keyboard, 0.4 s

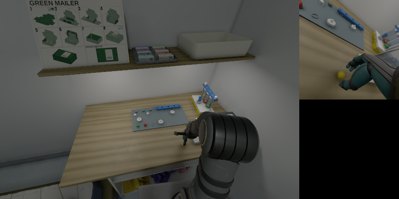R 217 661 384, -8 97 -23, 30 24 92, 38, tips 12 14 104, 18 65 106, 3 65 105. Base. Camera 710, 0 64 77, 100 0 0

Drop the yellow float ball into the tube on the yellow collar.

> f3 s1 x1
